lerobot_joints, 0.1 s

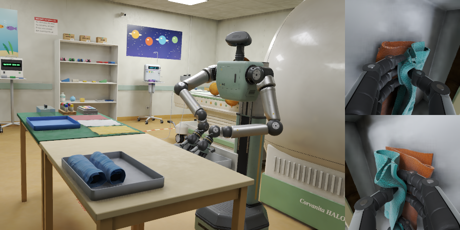R joints 72 -1 -122 88 -56 -60 -2, 522 36 705, 67 0 -74, -74 1 -67, 5, tips 0 -15 145, 23 0 146, 0 7 149, -23 3 146. L joints 2 31 -39 105 10 -55 -141, 550 182 702, 67 -1 -74, 74 -1 67, 7, tips 0 15 146, 23 -3 146, 0 -9 148, -23 -4 147. Torso joints 715. Base. Camera 1610 1572 1233, -54 -83 -15, -84 54 5
{"right_j1.pos": 71.6, "right_j2.pos": -0.6, "right_j3.pos": -121.7, "right_j4.pos": 87.8, "right_j5.pos": -56.2, "right_j6.pos": -59.7, "right_j7.pos": -1.7, "right_grip.pos": 4, "right_thumb_x.pos": 0.0, "right_thumb_y.pos": -15.5, "right_thumb_z.pos": 145.3, "right_index_x.pos": 23.0, "right_index_y.pos": -0.5, "right_index_z.pos": 146.4, "right_middle_x.pos": 0.0, "right_middle_y.pos": 7.4, "right_middle_z.pos": 148.6, "right_ring_x.pos": -23.0, "right_ring_y.pos": 2.5, "right_ring_z.pos": 146.4, "left_j1.pos": 2.1, "left_j2.pos": 30.6, "left_j3.pos": -39.0, "left_j4.pos": 104.6, "left_j5.pos": 10.1, "left_j6.pos": -55.4, "left_j7.pos": -141.2, "left_grip.pos": 5, "left_thumb_x.pos": 0.0, "left_thumb_y.pos": 15.4, "left_thumb_z.pos": 145.9, "left_index_x.pos": 23.0, "left_index_y.pos": -3.4, "left_index_z.pos": 146.1, "left_middle_x.pos": 0.0, "left_middle_y.pos": -9.1, "left_middle_z.pos": 148.1, "left_ring_x.pos": -23.0, "left_ring_y.pos": -3.6, "left_ring_z.pos": 146.7, "t1.pos": 714.9, "forward.pos": 0.0, "left.pos": 0.0, "turn_left.pos": 0.0}

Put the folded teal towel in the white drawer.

{"right_j1.pos": 71.2, "right_j2.pos": -0.5, "right_j3.pos": -121.7, "right_j4.pos": 88.0, "right_j5.pos": -56.5, "right_j6.pos": -59.9, "right_j7.pos": -1.5, "right_grip.pos": 0, "right_thumb_x.pos": 0.0, "right_thumb_y.pos": -2.8, "right_thumb_z.pos": 140.2, "right_index_x.pos": 23.0, "right_index_y.pos": -5.2, "right_index_z.pos": 144.1, "right_middle_x.pos": 0.0, "right_middle_y.pos": -2.7, "right_middle_z.pos": 144.4, "right_ring_x.pos": -23.0, "right_ring_y.pos": -2.3, "right_ring_z.pos": 144.2, "left_j1.pos": 1.7, "left_j2.pos": 30.6, "left_j3.pos": -38.8, "left_j4.pos": 104.8, "left_j5.pos": 9.7, "left_j6.pos": -55.8, "left_j7.pos": -140.8, "left_grip.pos": 0, "left_thumb_x.pos": 0.0, "left_thumb_y.pos": 1.5, "left_thumb_z.pos": 139.9, "left_index_x.pos": 23.0, "left_index_y.pos": 0.8, "left_index_z.pos": 144.5, "left_middle_x.pos": 0.0, "left_middle_y.pos": 0.6, "left_middle_z.pos": 144.5, "left_ring_x.pos": -23.0, "left_ring_y.pos": 1.9, "left_ring_z.pos": 144.3, "t1.pos": 715.0, "forward.pos": -0.1, "left.pos": 0.0, "turn_left.pos": 0.0}
